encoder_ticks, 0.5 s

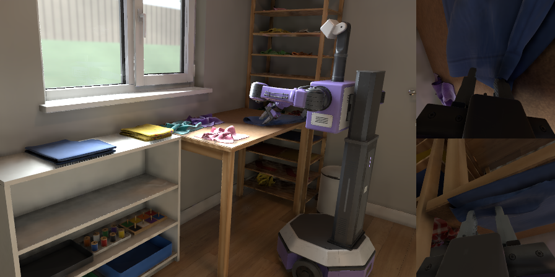R joints 106 117 71 132 -93 -72 -127, 412 -466 813, 53 -6 -84, 21 98 6, 34. L joints 93 10 77 103 -103 -98 28, 515 -63 811, 68 -2 -73, -71 22 -67, 33. Torso joints 612. Base. Camera -583 1818 1243, 62 -75 -25, -76 -64 3
3249,3375,2854,3547,995,1229,600,34,3110,2161,2924,3223,874,931,2368,33,612,0,0,2048

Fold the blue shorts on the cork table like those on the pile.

3246,3415,2869,3573,1010,1216,585,34,3123,2159,2915,3270,899,900,2421,34,611,0,0,2048
